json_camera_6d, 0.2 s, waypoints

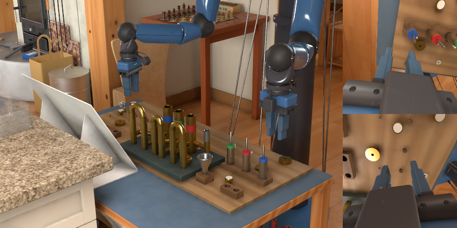R -150 -88 2138, 4 93 37, 51 -34 79, 40. L 298 54 1608, 3 93 37, -66 -26 71, 28. Base. Camera 829, -3 -93 -37
{"right": {"position": [-0.150, -0.088, 2.138], "rotation": [-0.861, -0.159, 0.483, 0.507, -0.335, 0.794], "gripper": 0.040}, "left": {"position": [0.298, 0.054, 1.608], "rotation": [-0.753, 0.265, -0.602, -0.657, -0.262, 0.707], "gripper": 0.028}, "base": [0.000, 0.000, 0.000]}

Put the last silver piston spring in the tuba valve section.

{"right": {"position": [-0.197, -0.084, 2.225], "rotation": [-0.735, -0.234, 0.637, 0.678, -0.292, 0.675], "gripper": 0.040}, "left": {"position": [0.298, 0.054, 1.608], "rotation": [-0.753, 0.265, -0.602, -0.657, -0.262, 0.707], "gripper": 0.028}, "base": [0.000, 0.000, 0.000]}
